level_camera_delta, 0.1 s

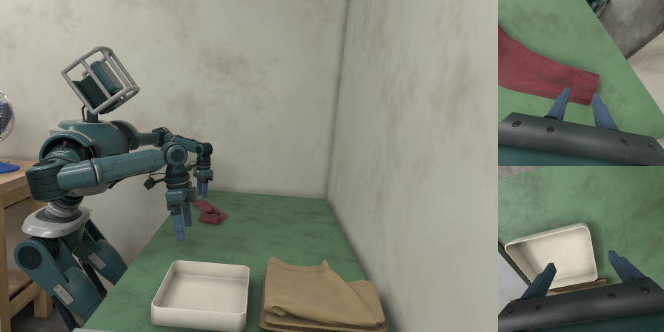R -150 393 1029, 18 98 0, 4 -1 100, 97. L -183 499 1765, 0 100 -1, -54 1 84, 41. Base. Camera 551, 1 20 98, 100 -7 0

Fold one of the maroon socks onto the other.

L499514500501500500500 B500500500
